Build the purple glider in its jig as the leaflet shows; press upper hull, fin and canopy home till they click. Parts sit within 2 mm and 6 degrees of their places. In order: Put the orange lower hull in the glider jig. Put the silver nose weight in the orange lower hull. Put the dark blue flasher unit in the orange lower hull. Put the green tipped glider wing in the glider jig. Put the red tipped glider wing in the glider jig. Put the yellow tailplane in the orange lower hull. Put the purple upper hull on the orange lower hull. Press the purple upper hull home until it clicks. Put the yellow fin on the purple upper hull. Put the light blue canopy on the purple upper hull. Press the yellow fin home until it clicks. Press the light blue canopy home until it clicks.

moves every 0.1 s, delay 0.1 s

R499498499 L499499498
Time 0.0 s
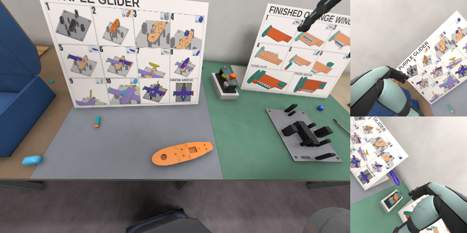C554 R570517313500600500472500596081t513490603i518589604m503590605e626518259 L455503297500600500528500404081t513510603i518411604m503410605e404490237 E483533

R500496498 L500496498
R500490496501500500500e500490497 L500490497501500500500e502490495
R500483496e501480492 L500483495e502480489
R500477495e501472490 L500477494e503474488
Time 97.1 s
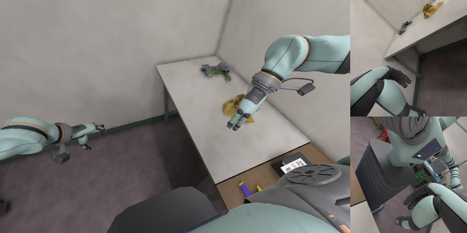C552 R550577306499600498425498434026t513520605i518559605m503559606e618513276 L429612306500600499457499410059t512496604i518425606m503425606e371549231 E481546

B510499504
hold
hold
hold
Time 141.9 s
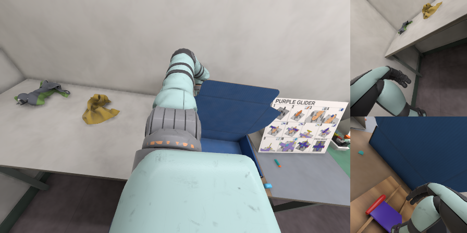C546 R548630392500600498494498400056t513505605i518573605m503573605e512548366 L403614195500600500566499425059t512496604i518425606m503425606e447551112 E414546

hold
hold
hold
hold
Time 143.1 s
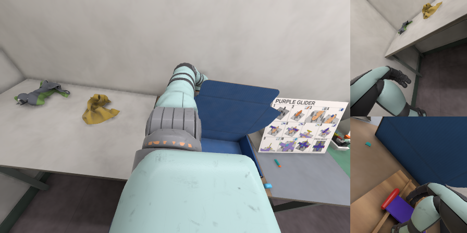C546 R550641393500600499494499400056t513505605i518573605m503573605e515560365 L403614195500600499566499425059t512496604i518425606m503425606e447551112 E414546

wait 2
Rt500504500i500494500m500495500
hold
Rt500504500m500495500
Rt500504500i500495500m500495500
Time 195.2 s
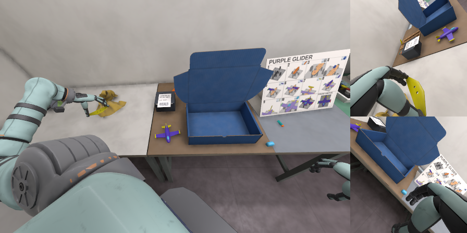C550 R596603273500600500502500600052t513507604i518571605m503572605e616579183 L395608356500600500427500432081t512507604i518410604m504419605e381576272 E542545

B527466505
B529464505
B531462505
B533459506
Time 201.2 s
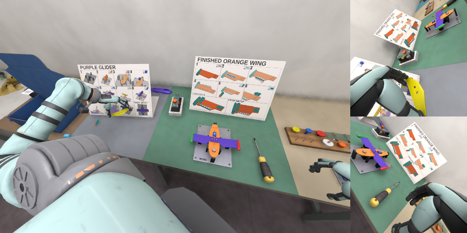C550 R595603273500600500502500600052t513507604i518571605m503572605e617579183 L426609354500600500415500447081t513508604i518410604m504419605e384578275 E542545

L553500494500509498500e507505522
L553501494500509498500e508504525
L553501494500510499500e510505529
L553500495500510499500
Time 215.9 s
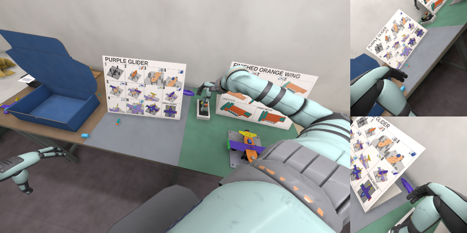C551 R538604367474596493477501597061t513503604i518576605m503576605e615568302 L412604277500600500473500404081t513514601i518407602m503406603e383584190 E466546

R516505542501510500500
R516504542501510500500
R516504542501510499500e484509518
R514506542501511499500
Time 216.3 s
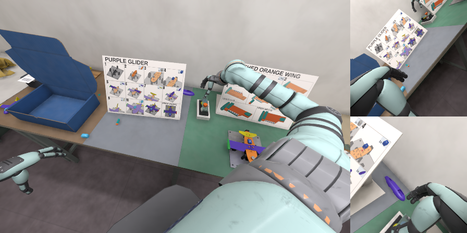C551 R545606386473596497491501600061t513503604i518576605m503576605e610569308 L412604277500600500473500404081t513514601i518407602m503406603e383584189 E466546

R510509540501511500500
R506512538501511500500
R501516535501511500500
R497518532501510499500
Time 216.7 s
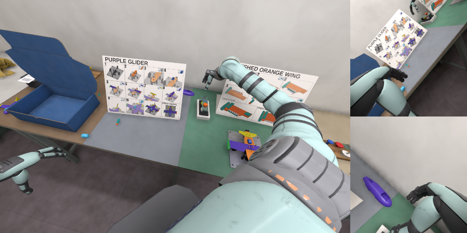C551 R548612404473596501507501600061t513503604i518576605m503576605e601574316 L412604277500600500473500404081t513514601i518407602m503406603e383584189 E466546

R493520528501510499500
R490520525501510500500
R487520522501508500500
R485519518501506499500
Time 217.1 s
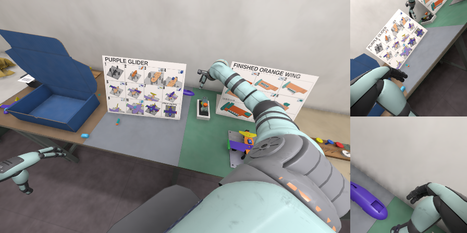C551 R545621417474596504522501598061t513503604i518576605m503576605e587580324 L412604277500600500473500404081t513514601i518407602m503406603e383584189 E466546

R482518514501504499500
R480516509
R479513505
R480510502
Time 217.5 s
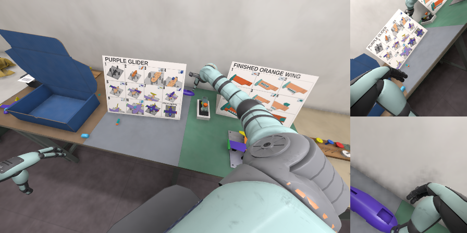C551 R537630422475597506526501597061t513503604i518576605m503576605e575584329 L412604277500600500473500404081t513514601i518407602m503406603e383584189 E466546

R482508500501499500500
R484507498501498500500
R490503498
hold
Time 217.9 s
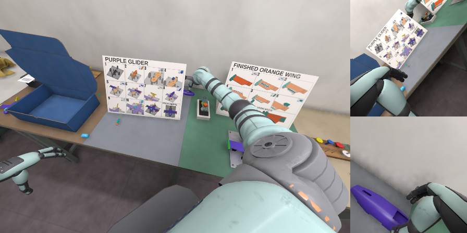C551 R530634423474596506524500597061t513503604i518576605m503576605e569586330 L412604277500600500473500404081t513514601i518407602m503406603e383584189 E466546

hold
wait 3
R501497499
hold
hold
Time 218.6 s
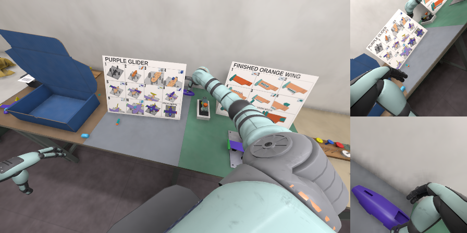C551 R530634423474596506524500597061t513503604i518576605m503576605e568586330 L412604277500600500473500404081t513514601i518407602m503406603e383584189 E466546

hold
R497508499501500500500
R494517499502500500500
R494518499
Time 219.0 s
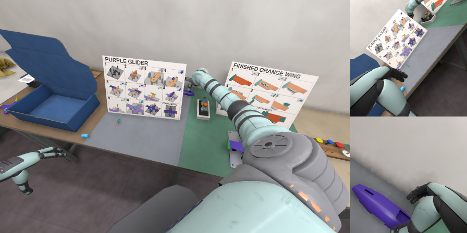C551 R529637423474596507524499597061t513503604i518576605m503576605e567587330 L412604277500600500473500404081t513514601i518407602m503406603e383584189 E466546

R497515499501501499500
R498509499
hold
hold
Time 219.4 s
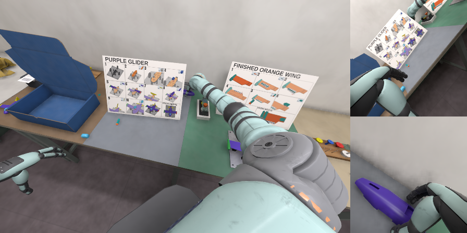C551 R528642423475597509525498597061t513503604i518576605m503576605e564589330 L412604277500600500473500404081t513514601i518407602m503406603e383584189 E466546

hold
Rm501500501
R500500499500499501500
Rm501500501
hold
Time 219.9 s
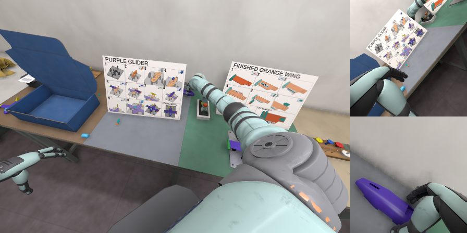C551 R527642423475596509525497597061t513503604i518576605m504576605e564589330 L412604277500600500473500404081t513514601i518407602m503406603e383584189 E466546

R500501499499500500500
hold
hold
R500500499t500504500i500497500m500497500
Rt500506500i500494500m500495500
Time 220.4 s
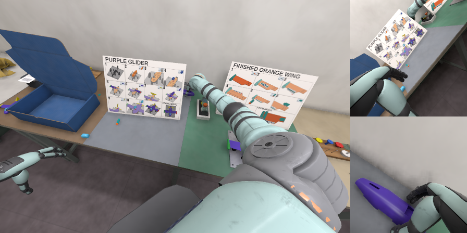C551 R527642424475596509525497597061t513503604i518576605m504576605e564589330 L412604277500600500473500404081t513514601i518407602m503406603e383584190 E466546

Rt500506500
R500499499t500506500i500495500m500495500
Rt500505500i500495500m500495500
R500498498t500505500i500495500m500495500
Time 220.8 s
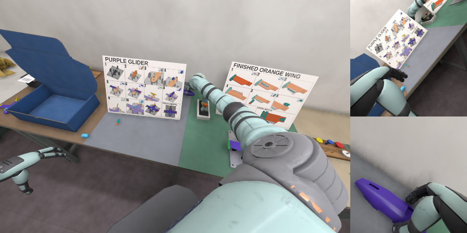C551 R527642423475596509525498597050t513509604i518570605m504574605e564589330 L412604277500600500473500404081t513514601i518407602m503406603e383584189 E466546

R502492498t500504500i500495500m499495500
R504486499t500504500i500495500m499495500
R506482499t500504500i500495500m500495500
R507483498i500495500m500495500
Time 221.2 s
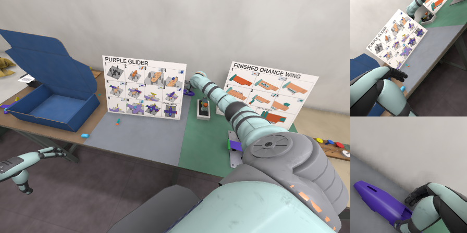C551 R529639423475596508524498597039t513514604i518564605m503568605e565588330 L412604277500600500473500404081t513514601i518407602m503406603e383584189 E466546

R504489498t500503500i500495500m500495500
R501495499t500503500i500495500m500495500
Rt500504500i500495500m500496500
Ri500495500m500496500
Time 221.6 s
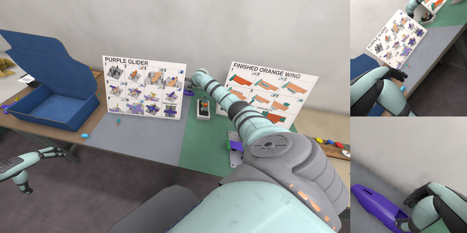C551 R530636423475596508524498597030t513517604i518558605m503562605e568587330 L412604277500600500473500404081t513514601i518407602m503406603e383584189 E466546

Rt500504500i500495500m500496500
Rt500504500i500495500m500496500
Rt500504500i500495500m500496500
Rt500504500i500495500m500496500
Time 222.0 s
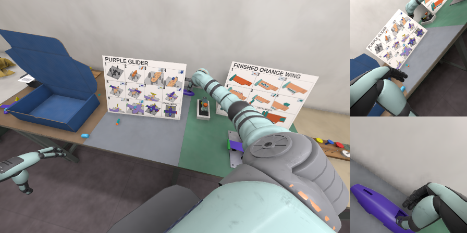C551 R530636423475596508524498597021t513522604i518552605m503558605e568587330 L412604277500600500473500404081t513514601i518407602m503406603e383584189 E466546

Rt500504500i500495500m500496500
Rt499504500i500495500m500496500
Rt499504500i500495500m500496500
Rt500504500i500494500m500495500
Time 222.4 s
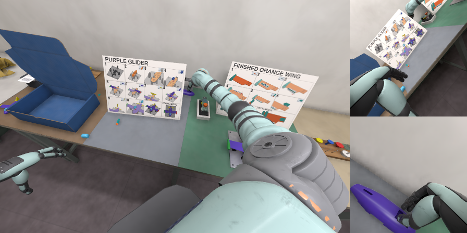C551 R530636423475596508524498597011t513526604i518547606m503553605e568587330 L412604277500600500473500404081t513514601i518407602m503406603e383584189 E466546

Rt500504500m500495500
Rt500505500m500495500
Rt500505500m500495500
Rt500498500i500506500m500503500
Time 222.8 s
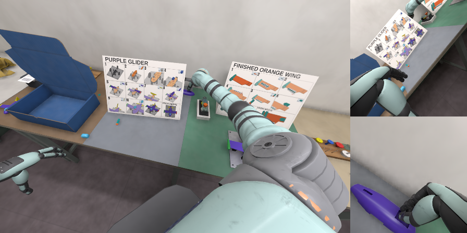C551 R530636423475596508524498597001t513531604i518542605m503547605e568587330 L412604277500600500473500404081t513514601i518407602m503406603e383584189 E466546

Rt500491500i500514500m500510500
Rt500485500i500519500m500516500
Rt500482500i500522499m500518500
Rt500481500i500522499m500519500
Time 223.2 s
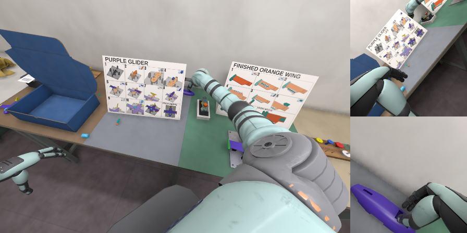C551 R530636423475596508524498597021t513522605i518555606m503557605e568587330 L412604277500600500473500404081t513514601i518407602m503406603e383584189 E466546

Rt500483500i500518500m500516500
hold
Ri500505500
hold
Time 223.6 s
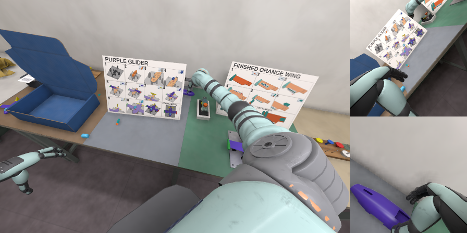C551 R530636423475596508524498597059t513504605i518576606m503575605e568587330 L412604277500600500473500404081t513514601i518407602m503406603e383584189 E466546

hold
R500500499
R496506499
R493512499
R494513499
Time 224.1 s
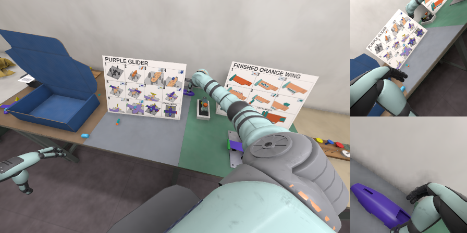C551 R529637423475596508524498597061t513502605i518576606m503576605e567588330 L412604277500600500473500404081t513514601i518407602m503406603e383584189 E466546

R497511499
R499506499
hold
hold
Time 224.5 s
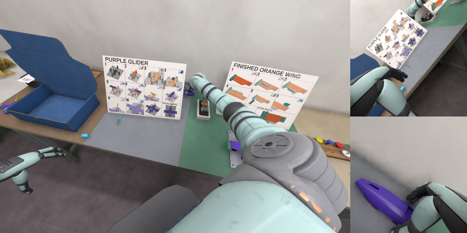C551 R528642423475596508524498597061t513502605i518576606m503576605e564589330 L412604277500600500473500404081t513514601i518407602m503406603e383584189 E466546

hold
Rt500502500i500499500m500496501
Rt500504500i500497500m500495501
hold
Rt500504500i500497500m500495500
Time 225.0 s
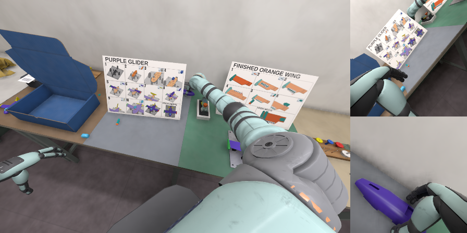C551 R527642424475596509525498597058t513504605i518574606m503575606e563589330 L412604277500600500473500404081t513514601i518407602m503406603e383584189 E466546

Rt500504500i500497500m500495500
Rt500504500i500497500
Rt500504500i500497500m500495500
Rt500504500i500496500m500495500
Rt500504500m500495500
Rt500504500i500496500m500495500
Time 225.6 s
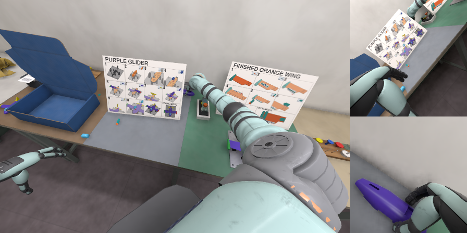C551 R527642424475596509524498597047t513511605i518569606m504571605e564589330 L412604277500600500473500404081t513514601i518407602m503406603e383584189 E466546

Rt500504500i500495500m500495500
Ri500495500m500495500
Rt500499500i500500499m500495500
Rm500495500
Rt500502500i500498500m500499500
